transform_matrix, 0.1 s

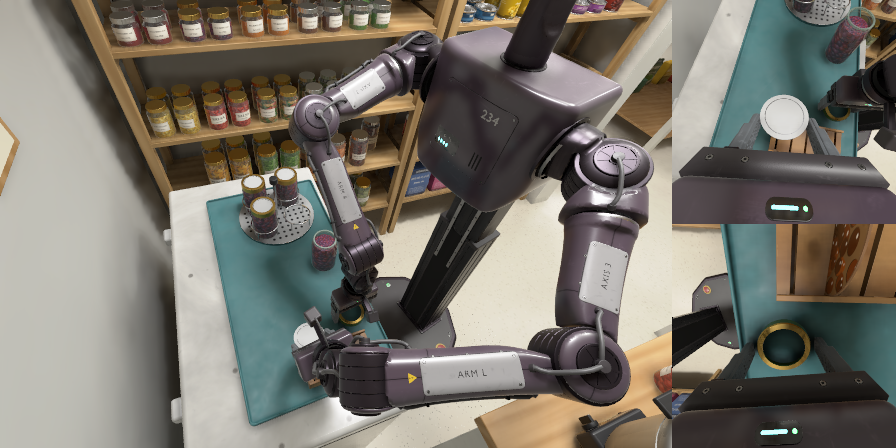R 380 31 873, -1 0 -100, 99 -10 -1, 86. L 541 93 1013, -7 -58 -81, -99 10 0, 66. Base. Camera 684 316 1729, -39 -51 -77, -83 55 7
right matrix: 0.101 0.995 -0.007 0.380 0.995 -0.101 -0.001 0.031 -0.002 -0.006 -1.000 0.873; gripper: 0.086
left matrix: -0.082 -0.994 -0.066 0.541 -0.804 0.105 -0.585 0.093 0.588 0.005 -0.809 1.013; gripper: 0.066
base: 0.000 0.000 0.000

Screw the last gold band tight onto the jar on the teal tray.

right matrix: 0.100 0.995 0.000 0.380 0.995 -0.100 -0.003 0.031 -0.003 0.000 -1.000 0.870; gripper: 0.064
left matrix: -0.082 -0.994 -0.065 0.541 -0.804 0.105 -0.585 0.092 0.588 0.004 -0.809 1.013; gripper: 0.060
